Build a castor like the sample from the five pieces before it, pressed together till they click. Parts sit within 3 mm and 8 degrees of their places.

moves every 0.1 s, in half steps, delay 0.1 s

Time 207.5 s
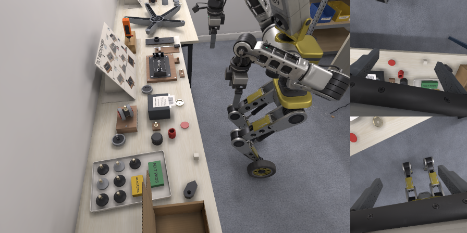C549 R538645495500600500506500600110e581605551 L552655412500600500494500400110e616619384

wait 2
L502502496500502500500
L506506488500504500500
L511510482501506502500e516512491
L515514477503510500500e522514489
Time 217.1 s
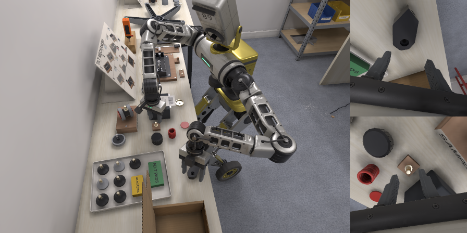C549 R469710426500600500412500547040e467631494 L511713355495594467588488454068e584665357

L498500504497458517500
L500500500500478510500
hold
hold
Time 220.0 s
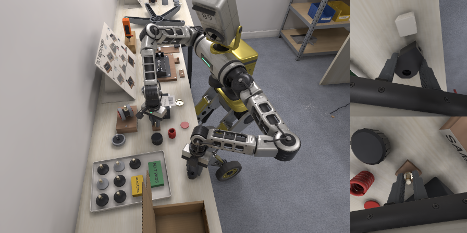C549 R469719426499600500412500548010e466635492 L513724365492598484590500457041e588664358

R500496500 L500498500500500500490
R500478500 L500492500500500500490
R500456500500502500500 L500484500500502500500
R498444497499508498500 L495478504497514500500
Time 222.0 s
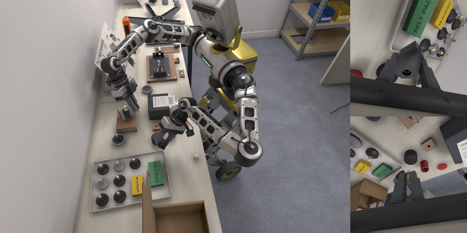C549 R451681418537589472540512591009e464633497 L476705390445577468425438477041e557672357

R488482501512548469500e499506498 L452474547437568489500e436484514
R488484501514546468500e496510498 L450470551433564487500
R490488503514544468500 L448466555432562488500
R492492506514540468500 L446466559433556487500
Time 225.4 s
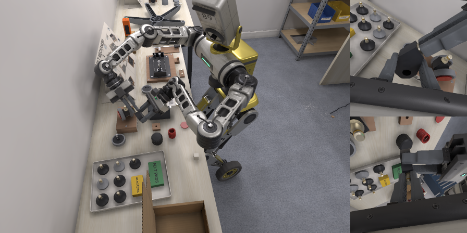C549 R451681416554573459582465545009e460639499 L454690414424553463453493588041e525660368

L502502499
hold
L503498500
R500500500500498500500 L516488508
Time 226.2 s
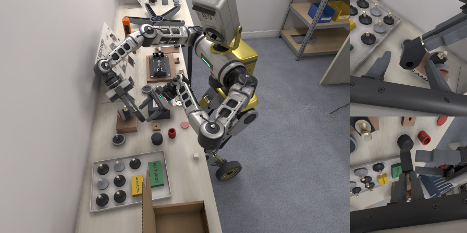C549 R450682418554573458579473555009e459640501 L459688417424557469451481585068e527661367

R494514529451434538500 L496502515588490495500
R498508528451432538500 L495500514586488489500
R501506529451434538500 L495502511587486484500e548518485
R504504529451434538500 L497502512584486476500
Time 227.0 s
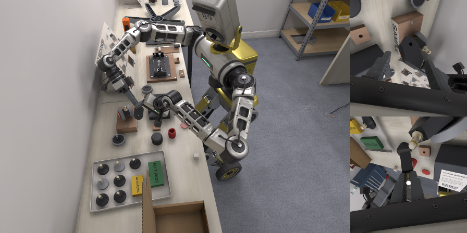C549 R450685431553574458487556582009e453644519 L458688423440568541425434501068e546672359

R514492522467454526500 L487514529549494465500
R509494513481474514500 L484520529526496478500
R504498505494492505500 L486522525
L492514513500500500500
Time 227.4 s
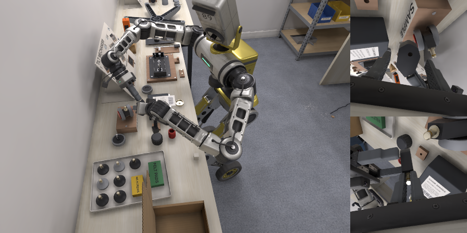C549 R452684436553574457452567556009e452644526 L455691428454563562412459476068e542677362

hold
hold
L501500502
L501500502500500500460
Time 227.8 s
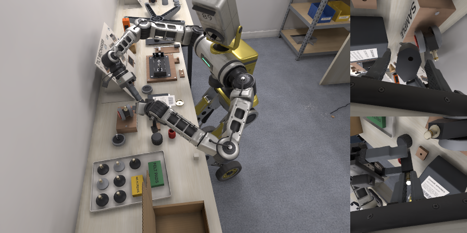C549 R452684436552574457451567556009e452644526 L454692430454563563412459476068e540678362

L500500500500500500460
L500500500500500500460
L500500500500500500490
L500500500500500500490
L500500500500500500490
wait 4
R500500500500500500540
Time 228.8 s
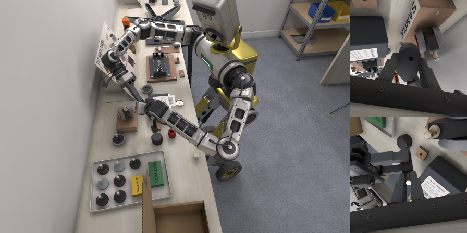C549 R452684436552574457451567556009e452644526 L454692430454563563412459476041e540678362

R500500500500500500540
R500500500500500500540
R500500500500500500527
hold
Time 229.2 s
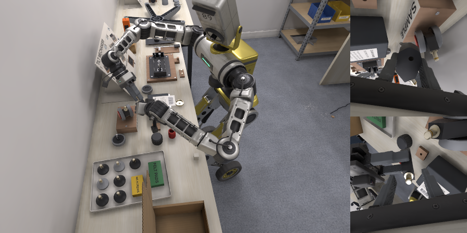C549 R452684436552574457451567556067e452644526 L454692430454563563412459476041e540678362

hold
R494490505 L503500500
R482474516500500503500 L506500498501496494500
R476472525500498510500 L533500494501484482500
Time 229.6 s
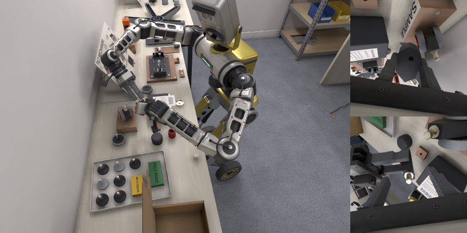C549 R451682437552574457451567556076e452644526 L454692430454563562412459476041e540678362

R476486532501498522500 L578500485502468462500
R485502543501498532500 L591504476502450444500
R492516557501498539500e511468569 L567510469502436434500
R494530571503498542500 L526514464501426433500
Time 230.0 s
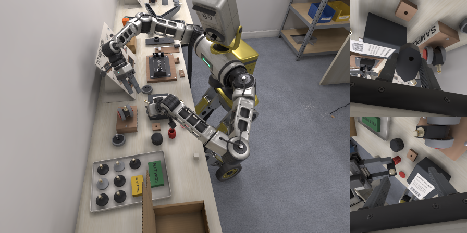C549 R447680445538583458439556555076e452640533 L469693426460576550415488450041e547672359

R498536578506496543500 L490516463496420436500e443464514
R502542588506496543500 L456518460491416443500e420464526
R504548598508496541500e529492595 L428520458488412449500e406468541
R510550602507496537500e533496593 L408520458486418461500
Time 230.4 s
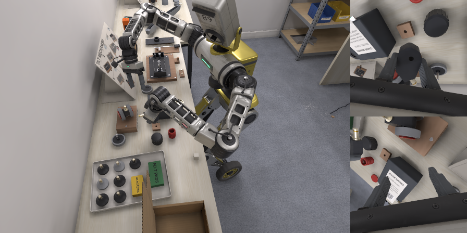C549 R447689463510592462423531556076e457635551 L464697417476593526461515409041e537665361

R513550597507496530500 L395522460486430471500
R513548587508496524500 L394522466488444479500
R511542573506496518500 L398518472488458487500
R510538565505498514500 L406516477490466493500
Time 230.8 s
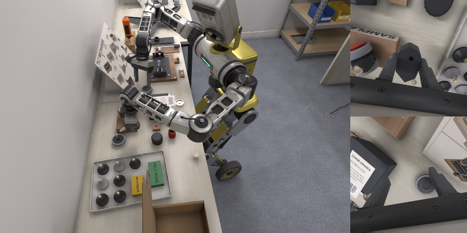C549 R450699483490594467417511554076e464638570 L442702410489599507512509401041e516660375

R508532551504500509500 L423514482492476496500
R505526538505500506500 L438514486495484496500
R506526533504498505500 L443512487496486498500
R504524526502498506500 L451512491494488499500
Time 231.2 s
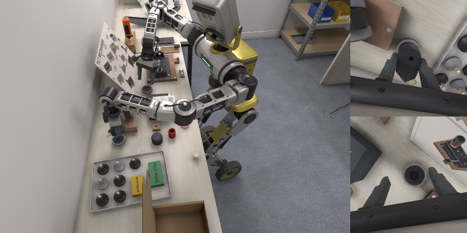C549 R452706494484594469416503554076e470644580 L427704406493600501529503404041e503658393

R503518518 L469510495496490501500
R501510509502500503500 L485508496497494500500
R500504503
hold
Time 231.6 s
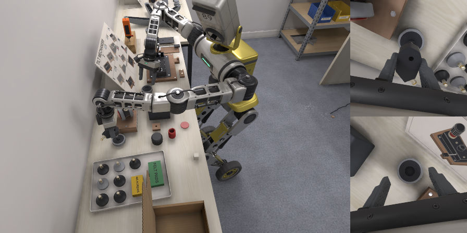C549 R452710497481594470415500553076e472647584 L421706405494600498536500407041e496657407

hold
hold
L516498505500512500500
L535496511500526500500
L550494511502542499500e541506416
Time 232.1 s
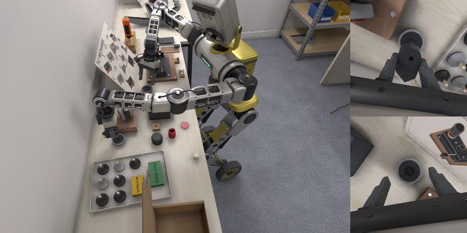C549 R452710497481594470415500553076e472647584 L422706405494600497532499405041e497658404

R500500500500502500500e500492497 L553492516500560497500e536500430
R500500500 L542492517500572497500e525500457
L523496515500576497500e511500482
R500502500498502501500 L500500510502578499500e500500503
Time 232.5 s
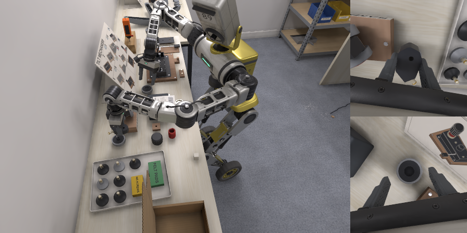C549 R452709497481594471416500554076e472646583 L432704408494600500491499400041e505658389

L482500506500576500500e488500521
L467502502500564500500e478496541
R500498497 L456506500501552502500
R502502499499502498500 L453508497501542502500
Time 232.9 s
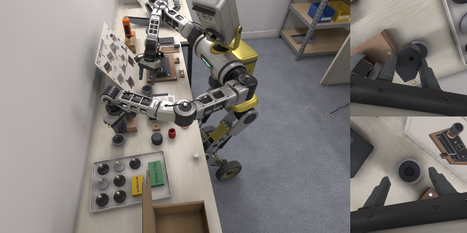C549 R452710497480593470416500555076e472646584 L429705410496600503440500420041e502658394

L468506496498528501500
L484502499498514501500
L494502499
hold
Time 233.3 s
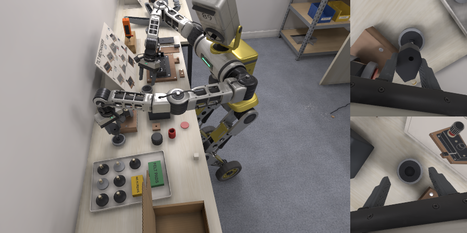C549 R452710497480593470417501556076e472646584 L423706409496600504424500435041e497657407

hold
hold
R498516497 L503506498
R495532496500500503500 L505514494
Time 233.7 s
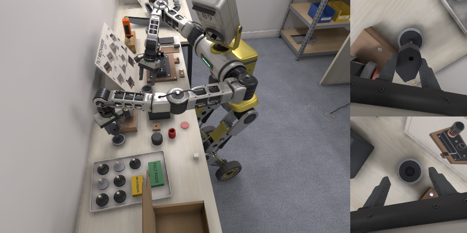C549 R452710497480593470417501556076e472646584 L422706409496600504424500435041e496657407

R494544495 L504518495
R494550492e483524487 L502516499
R494544492 L500526500
R498532494 L500536500
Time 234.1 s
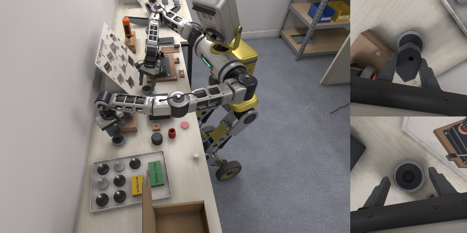C549 R451720495480593470417500556076e469649581 L423710409496600504424500435041e497659404

R499516498 L500536500
R500506500 L500530500
L500520500
hold
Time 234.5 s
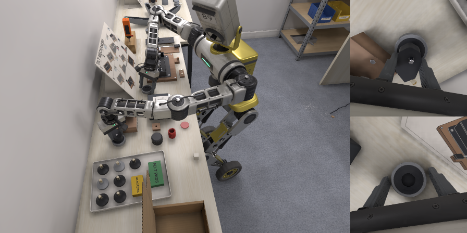C549 R451723495479593470417500556076e468651580 L423718409496600505424500435041e497663404

hold
hold
R500500500500500500460 L500500500500500500519
R500500500500500500460
R500500500500500500460
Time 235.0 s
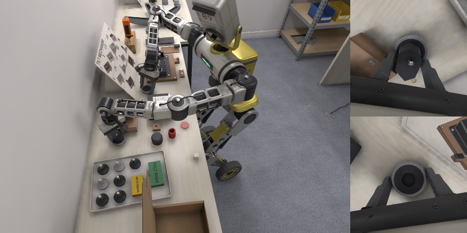C549 R451723495479593470417500556064e468651580 L423718408496600504424500435060e497664404

R500500500500500500490
R500496500500500500490 L500488500
R500488500500500500490 L500468500
R498478497 L503454500
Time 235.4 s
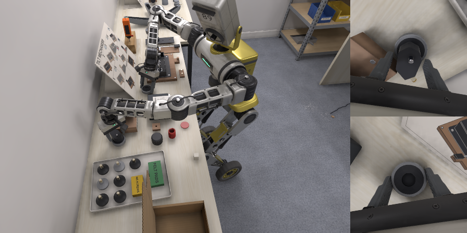C549 R451723495479593470417500556064e468651580 L423716408496600504424500435060e497663404

R494470492 L506456501498504501500
R484454475500502500500 L518468504500506500500
R472432448 L535480511500510500500
R464420427500504500500 L552492514499512498500
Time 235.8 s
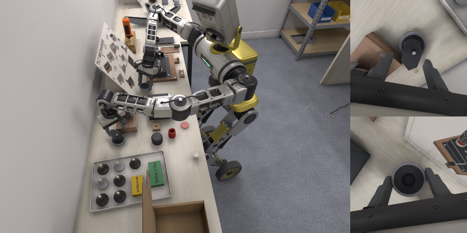C549 R448714491479593470417500556064e467648579 L426708409496600504422499438060e499660400

R460422418500504500500 L560498518499514498500e536500434
R459428413500504500500 L565500522500516500500
R460434411500506500500 L570502521500518500500
R461440405500508500500 L575506522499520498500
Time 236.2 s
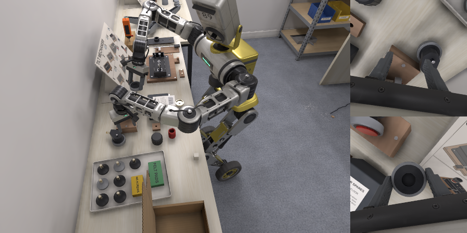C549 R439698473479593471419500559064e460637562 L439707413496600503415498447060e507660386

R460444403498508501500 L579506524499524498500e539502455
R462452399500508503500e494474396 L582508525499528498500
R461460395500508503500e498478388 L588508525498530497500
R463468391498510501500e503490384 L595510525498534497500
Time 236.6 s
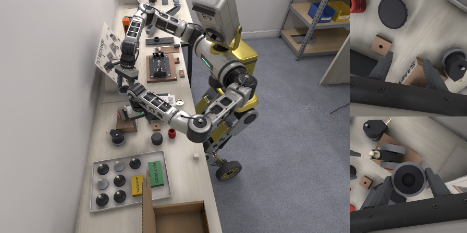C549 R430686451477593473423499564064e456631540 L457708418497600502407498464060e516661376

R465484390498510501500e509506380 L600516526499536498500
R468498387498510501500 L603516526499538498500
R472514387498512501500 L608516526498540497500
R479534396500512503500 L605518525498538497500
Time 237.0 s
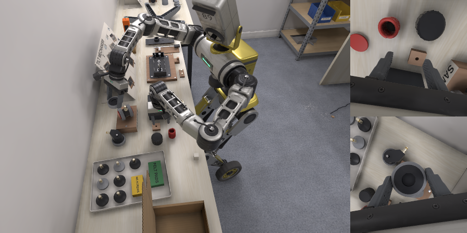C549 R423683426475593474428500569064e458632513 L479711424498600501400498490060e525663368

R489552409500510503500 L597520521499534498500
R494564423500508503500 L585520518499528498500
R499572441498506501500 L569518514500522497500
R505572462 L550516511500516497500
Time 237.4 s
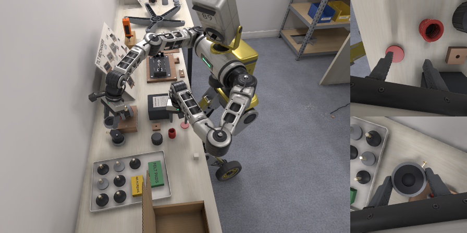C549 R422695407474593476433500574064e467644487 L499715428499600500401499514060e532665364

R503556483500502503500 L527512507499510498500
R502534496 L512508503499506498500
R503514500
hold
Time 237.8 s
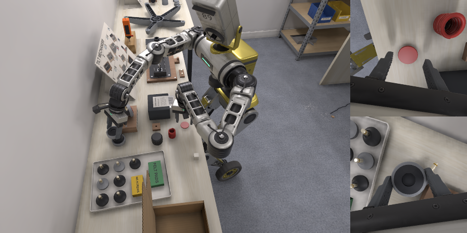C549 R423705404472593476434500575064e470652481 L505717429499600500402500521060e534667363

R498500501
hold
R501502502 L498504501
R506510505500502500500 L500518503
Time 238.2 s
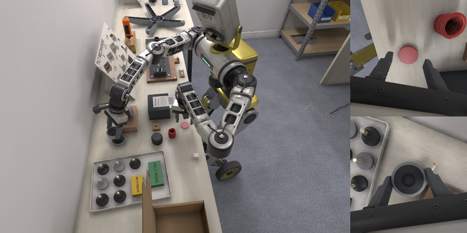C549 R423705404472593476434500575064e470652482 L505718429500600500402500521060e534667363

R507516510 L502530503502500499500
R506518508 L501530502
R502516503 L500522500
R500522500 L500512500
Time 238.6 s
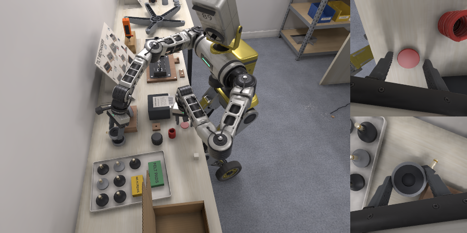C549 R424709405472593476435500576064e467651485 L505723429500600500402500521060e535670363

R500526500
R500528500
R501526502
R501528502
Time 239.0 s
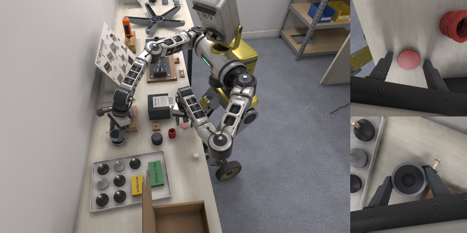C549 R424712405471593475435500576064e467653484 L505724429500600500402500521060e535671363

R501526502
R501516502
R501510502
R501508502
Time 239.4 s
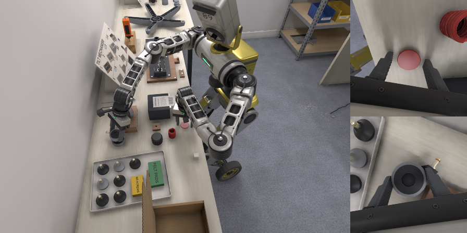C549 R424712405471593475435500576064e467653485 L505724429500600500402500521060e535671363

hold
hold
R501508502502500499516 L500500500500500500460
L500500500500500500460
L500500500500500500490
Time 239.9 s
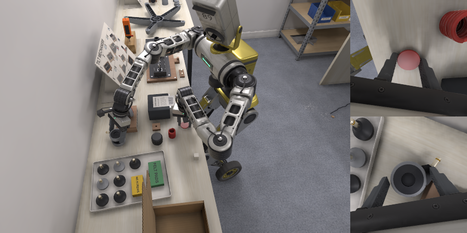C549 R424713405472593476435500576080e467653485 L505724429500600500402500521043e535671363

L500500500500500500490
R502492499 L500498500500500500490
R504472502 L500488500
R503454510 L494476499
